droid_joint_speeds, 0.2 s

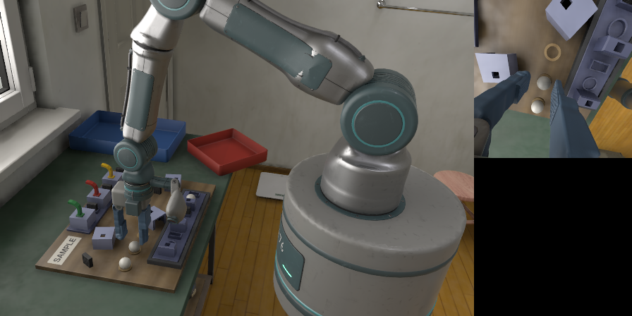R joints 29 60 108 0 12 -98, 456 -239 57, 0 0 -100, -93 36 0, 40. Torso joints 349. Base. Camera 436 630 777, -21 -85 -49, -98 20 7

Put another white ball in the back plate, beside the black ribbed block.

[0.00, 0.19, -0.13, 0.00, -0.06, 0.00, 0.55, 0.000, 0.000, 0.000, 0.00]
